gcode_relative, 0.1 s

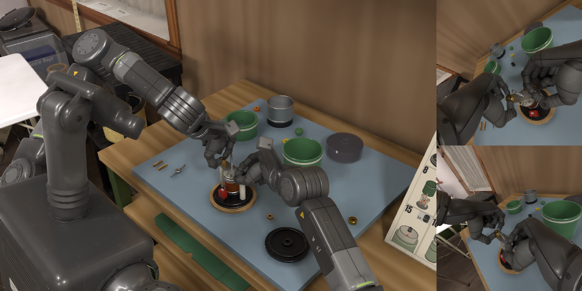R 433 -20 105, -37 73 -57, 89 46 1, 0, tips 20 40 105, 19 54 105, 7 43 71, -10 41 63, -22 40 57. L 437 34 108, -1 0 -100, -96 -30 1, 5, tips 18 -33 106, 19 -62 108, 7 -45 78, -10 -40 70, -22 -39 62. Base. Camera -84 -587 745, 52 62 -59, 74 -67 -6

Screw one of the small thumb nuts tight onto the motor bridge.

T1 G91 G1 X0.0 Y0.0 Z0.0 A0.0 B0.0 C0.0 S0.4
T2 G91 G1 X0.0 Y0.0 Z0.0 A0.0 B0.0 C0.0 S0.0
T2 M100 (thumb) -2.3 -0.9 -0.7
T2 M100 (index) 1.2 0.4 0.2
